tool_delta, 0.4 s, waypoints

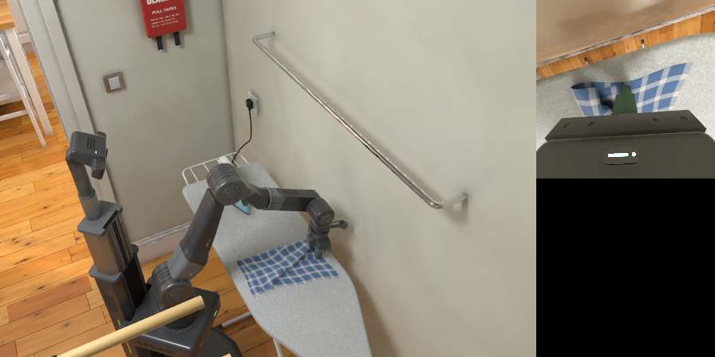R 149 1479 1221, 0 100 0, 28 0 -96, 0. Camera 2372, -2 67 74, 100 3 0

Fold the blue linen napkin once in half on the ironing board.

R501512502500500500501
